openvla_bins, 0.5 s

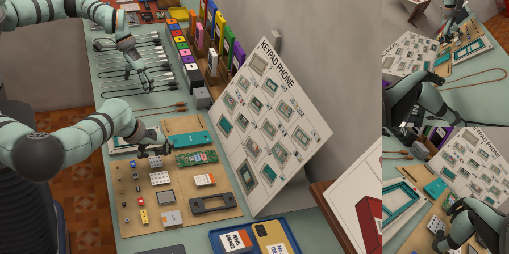R -96 82 1237, -2 73 69, 98 -13 16, 23, tips 13 14 90, 14 64 91, 5 36 62. L -168 -135 1415, -3 74 67, -75 -46 47, 81, tips 13 10 103, 18 -89 104, 3 -90 105. Base. Camera 922, 4 -74 -67

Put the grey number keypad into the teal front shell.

128 133 133 128 128 128 73 128 128 128 128 128 128 128 128 128 128 128 128 128 128 128 255 128 128 128 128 128 128 128 128 128 128 128 128
